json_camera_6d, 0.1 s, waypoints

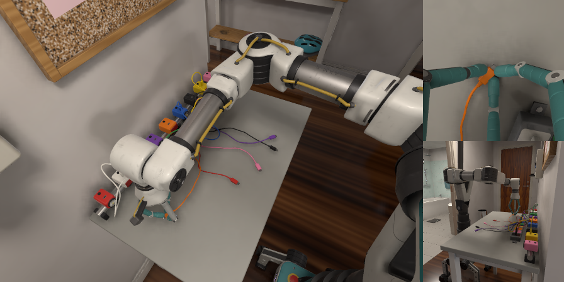R -136 213 680, 3 62 78, -72 -53 45, 9, tips 0 -16 199, 8 3 198, -7 4 198. Base. Camera 681, -4 -62 -79
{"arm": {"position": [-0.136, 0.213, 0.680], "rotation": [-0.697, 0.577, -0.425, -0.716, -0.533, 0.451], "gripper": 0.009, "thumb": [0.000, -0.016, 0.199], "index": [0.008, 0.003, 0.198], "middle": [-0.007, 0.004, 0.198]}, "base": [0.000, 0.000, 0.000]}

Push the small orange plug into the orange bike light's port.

{"arm": {"position": [-0.093, 0.210, 0.670], "rotation": [-0.381, 0.733, -0.564, -0.924, -0.275, 0.267], "gripper": 0.000, "thumb": [0.000, 0.006, 0.191], "index": [-0.001, -0.010, 0.192], "middle": [-0.003, -0.009, 0.194]}, "base": [0.000, 0.000, 0.000]}
